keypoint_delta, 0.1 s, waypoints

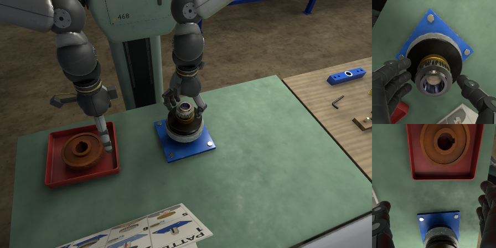R -214 537 399, -1 100 0, -33 0 94, 126, tips 0 -80 143, 23 78 144, 0 78 144, -23 78 145. L 17 559 488, 0 100 1, 83 0 -56, 73, tips 0 46 145, 23 -44 147, 0 -45 147, -23 -44 147. Base. Camera 716, 3 80 61, 100 -4 0

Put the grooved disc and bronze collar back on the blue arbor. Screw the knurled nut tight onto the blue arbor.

R500501500498500505501500496t500500500i500499500m500500500r500500500 L500500499521499561481501442t500501500i500500500m500500500r500499500 B500500500
